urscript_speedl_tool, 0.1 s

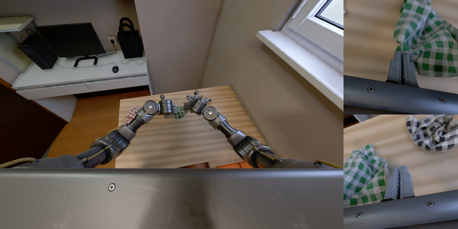R 128 680 505, -9 77 63, 99 3 11, 2. L -37 686 438, -3 91 41, 100 0 7, 2. Base. Head 0 58. Camera 815, 0 85 53, 100 0 0

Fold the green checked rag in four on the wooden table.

speedl(in_tool([0.032, -0.007, -0.141, -0.08, 0.13, -0.13]), a=5) # right
rq_move(246) # right
speedl(in_tool([0.030, -0.016, -0.142, 0.01, 0.43, -0.02]), a=5) # left
rq_move(246) # left
set_base([0.000, 0.000, 0.00])
set_head([0.00, 0.00])
